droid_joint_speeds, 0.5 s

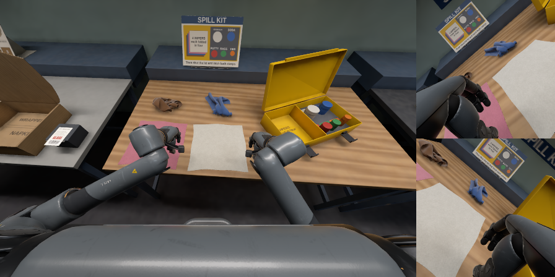R joints -13 25 -25 142 -4 -87 34, 414 -192 151, 0 0 -100, 100 -4 0, 38, tips 17 20 124, 26 74 125, 6 74 125, -13 40 66. L joints 7 51 -42 141 11 -83 58, 437 142 157, 0 1 -100, -100 9 0, 37, tips 17 -20 123, 26 -74 125, 6 -73 124, -13 -40 67. Torso joints 716. Base. Head 0 55. Camera 122 0 660, 57 0 -82, 0 -100 0

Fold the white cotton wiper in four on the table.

[-0.18, -0.03, -0.18, -0.39, -0.27, 0.51, 0.16, 0.61, 0.000, 0.000, 0.000, 0.000, 0.000, 0.000, 0.000, 0.000, 0.000, 0.000, 0.000, 0.000, 0.00, -0.34, -0.49, -0.41, -0.55, 0.11, 0.25, 0.61, 0.000, 0.000, 0.000, 0.000, 0.000, 0.000, 0.000, 0.000, 0.000, 0.000, 0.000, 0.000, 0.000, 0.000, 0.000, 0.000, 0.00, 0.00]
